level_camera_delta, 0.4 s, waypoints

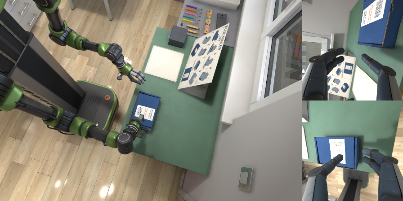R -14 1075 172, 27 94 19, -17 24 -96, 46, tips 0 -32 146, 12 31 147, -12 31 147. L -25 1081 443, 78 36 -51, -39 92 6, 40, tips 0 29 145, 12 -28 147, -12 -28 147. Base. Camera 1995, 3 96 29, 100 -3 0

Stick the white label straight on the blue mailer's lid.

R500499498501499499499t500500500i500500500m500500500 L499500501t500500500i500500500m500500500 B500500500
